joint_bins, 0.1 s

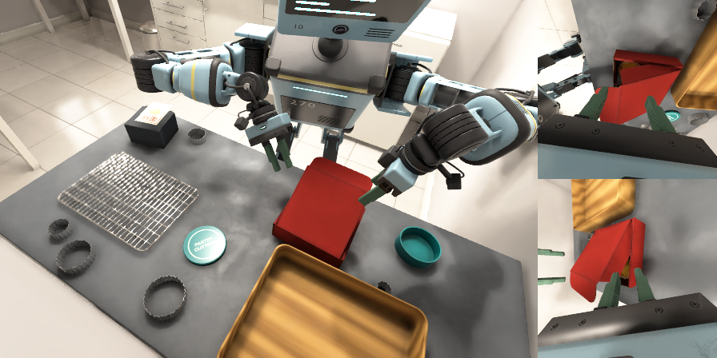R joints 133 46 -83 133 69 -61 -77, 483 -52 123, 48 54 -69, 4 -80 -59, 26. L joints 147 39 -92 89 -58 90 119, 543 162 167, -10 -32 -94, 92 -38 3, 65. Torso joints 246. Base. Camera 982 3 628, -65 -12 -75, -24 97 6

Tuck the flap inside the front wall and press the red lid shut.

127 124 129 115 150 123 122 0 130 121 126 131 131 129 144 227 128 128 128 128
